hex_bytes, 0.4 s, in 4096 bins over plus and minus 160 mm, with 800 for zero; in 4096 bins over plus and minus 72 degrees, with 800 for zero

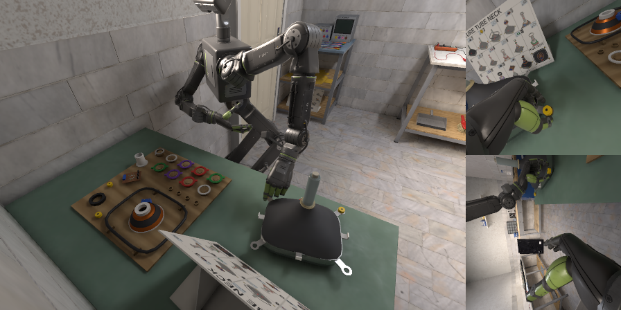R 39 476 893, 92 -34 20, 37 59 -71, 96, tips 15 -12 123, 21 106 124, 4 106 125, -13 107 122, -28 104 102. L 107 594 527, -20 98 1, 42 8 90, 18, tips 15 -25 125, 14 -72 126, 7 -43 74, -10 -40 66, -22 -39 59. Base. Camera 650, -2 62 78, 100 3 0

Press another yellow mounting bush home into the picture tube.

8008008008008008000008008008008008008008008008008008008008008008007F980A831800800800DA08017DC80080882D802800800800800800800800800800800800800
